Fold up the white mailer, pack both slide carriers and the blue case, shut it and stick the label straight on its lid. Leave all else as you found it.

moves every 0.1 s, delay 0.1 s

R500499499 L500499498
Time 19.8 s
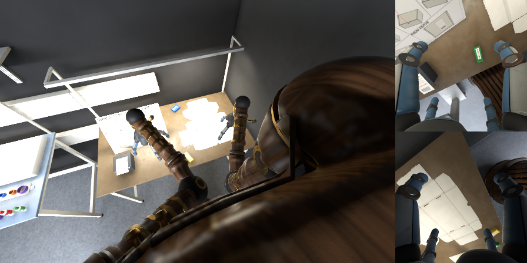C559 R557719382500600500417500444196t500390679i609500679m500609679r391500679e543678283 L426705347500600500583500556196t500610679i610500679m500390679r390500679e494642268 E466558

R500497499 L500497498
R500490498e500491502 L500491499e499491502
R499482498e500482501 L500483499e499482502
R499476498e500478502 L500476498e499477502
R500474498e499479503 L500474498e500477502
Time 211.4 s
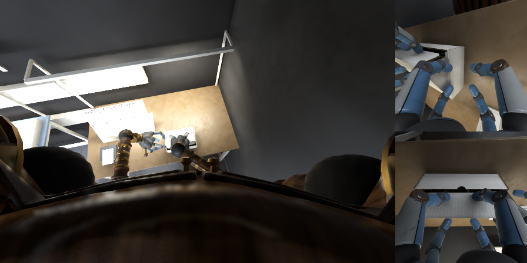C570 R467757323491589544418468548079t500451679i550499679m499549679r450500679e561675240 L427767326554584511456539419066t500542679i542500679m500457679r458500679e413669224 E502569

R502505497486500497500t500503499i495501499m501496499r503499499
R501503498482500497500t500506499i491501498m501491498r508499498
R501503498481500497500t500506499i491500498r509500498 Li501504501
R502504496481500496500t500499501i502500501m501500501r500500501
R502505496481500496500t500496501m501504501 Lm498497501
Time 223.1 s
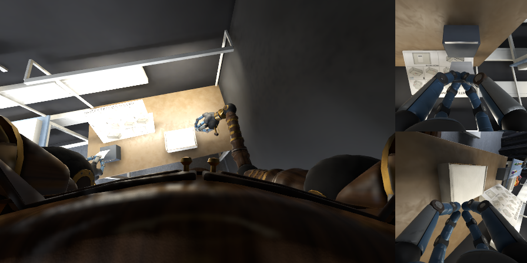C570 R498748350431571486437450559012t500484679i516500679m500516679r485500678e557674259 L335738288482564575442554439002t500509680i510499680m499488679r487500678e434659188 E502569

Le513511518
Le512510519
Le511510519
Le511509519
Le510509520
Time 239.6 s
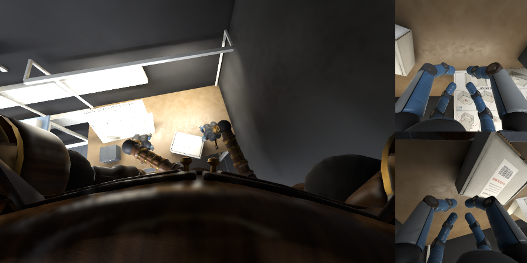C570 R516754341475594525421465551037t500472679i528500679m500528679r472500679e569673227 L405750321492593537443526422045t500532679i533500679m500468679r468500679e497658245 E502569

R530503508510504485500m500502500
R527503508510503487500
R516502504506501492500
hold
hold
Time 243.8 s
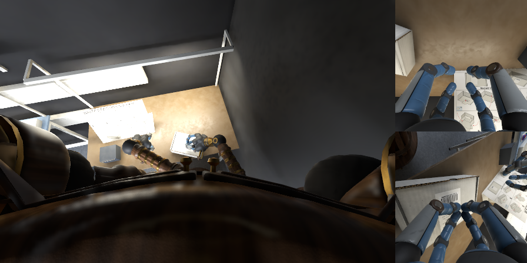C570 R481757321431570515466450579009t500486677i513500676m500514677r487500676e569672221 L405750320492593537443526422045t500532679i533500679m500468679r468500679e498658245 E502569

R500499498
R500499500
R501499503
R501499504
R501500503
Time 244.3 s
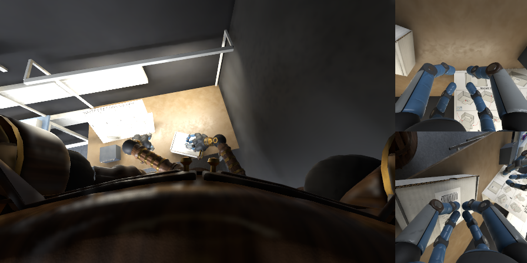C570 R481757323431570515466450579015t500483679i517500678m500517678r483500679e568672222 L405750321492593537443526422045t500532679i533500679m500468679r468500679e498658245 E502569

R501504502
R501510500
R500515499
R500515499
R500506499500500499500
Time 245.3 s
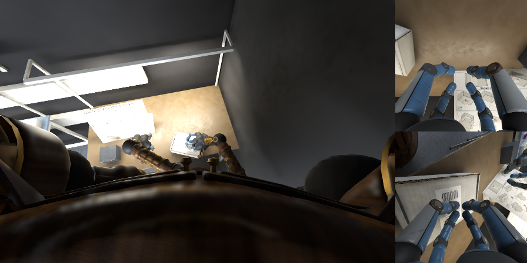C570 R482757325431571515466450579017t500481680i517500678m500517678r482499679e568673224 L405750321492593537443526422045t500532679i533500679m500468679r468500679e498658245 E502569

R507505531r501501500
R503512515
R500515502
R500515498
R501506497
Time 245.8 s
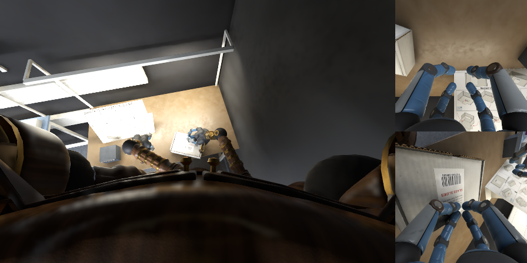C570 R484762334430570515466450579010t500488676i517500678m500517678r487503677e564674232 L405750320492593537443526422045t500532679i533500679m500468679r468500679e498658245 E502569

R500496498r495496502
R500488499t500493504r494495502
R500482499t500493503i502500500m500501500r494497501
R502474498t500498500r497500500
R504464497m500501500r499501500
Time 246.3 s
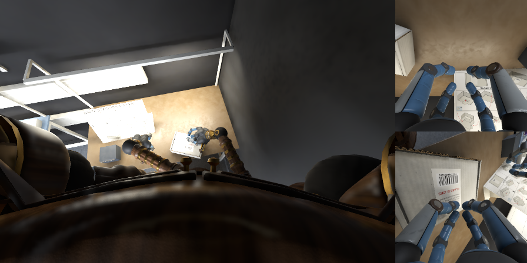C570 R484754333431571515466450579018t500480680i518500678m500518678r481499679e566674228 L405750320492593537443526422045t500532679i533500679m500468679r468500679e498658245 E502569

R509460497t500499499i503500500m500503500r498501500
R515461497t500499500r499501500
R523467496t500494500i507500500m500507500r494500500
R530473496t500498500i502500500m500502500r498500500
R535478495t500494500i506500500m500506500r494500500
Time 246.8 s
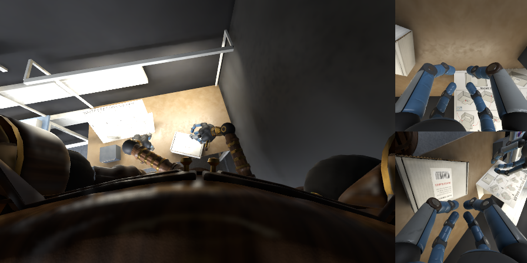C570 R495735332431571515466450579027t500477679i523500678m500523678r477500679e568672221 L405750321492593537443526422045t500532679i533500679m500468679r468500679e498658245 E502569

R535480495t500494500i507500500m500507500r493500500
R525486496
R510494498i504500501m500504501
hold
hold
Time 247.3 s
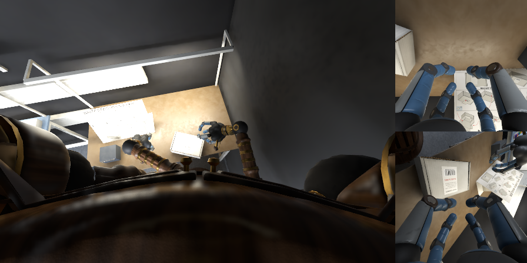C570 R505729331431571515466450579040t500471679i530500679m500530679r470500679e569671218 L405750321492593537443526422045t500532679i533500679m500468679r468500679e498658245 E502569

hold
hold
hold
hold
hold
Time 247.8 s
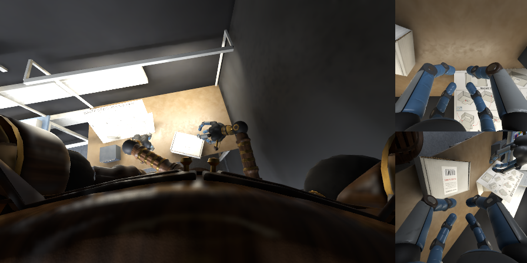C570 R505729331431571515466450579040t500471679i530500679m500530679r470500679e569671218 L405750320492593537443526422045t500532679i533500679m500468679r468500679e498658245 E502569

hold
hold
hold
hold
hold
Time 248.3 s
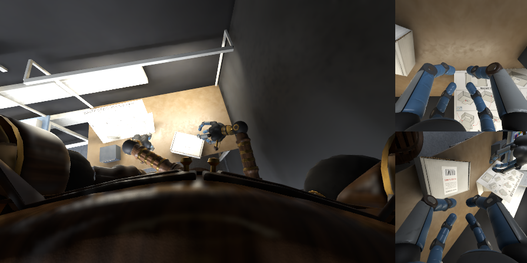C570 R505729331431571515466450579040t500471679i530500679m500530679r470500679e569671218 L405750320492593537443526422045t500532679i533500679m500468679r468500679e498658245 E502569

done
